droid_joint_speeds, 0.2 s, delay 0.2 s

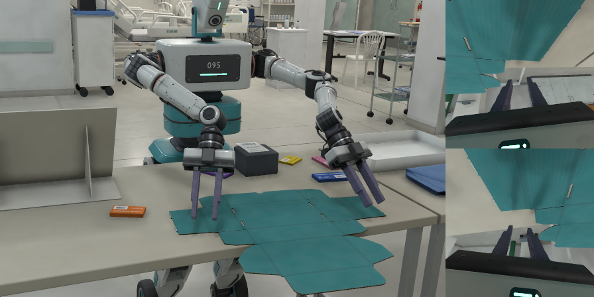R joints 99 14 -125 51 -101 55 -105, 753 -245 63, 55 -28 -79, 45 89 0, 40. L joints 85 15 -97 43 -126 50 -121, 804 219 64, 70 17 -69, -23 97 0, 39. Torso joints 297. Base. Camera 1892 -666 607, -89 36 -29, 37 93 3

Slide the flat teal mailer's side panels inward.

[-0.18, -0.08, 0.00, -0.17, -0.01, -0.07, -0.02, 0.69, -0.14, -0.05, -0.04, -0.13, -0.07, -0.17, 0.07, 0.69, 0.000, 0.000, 0.000, 0.00]
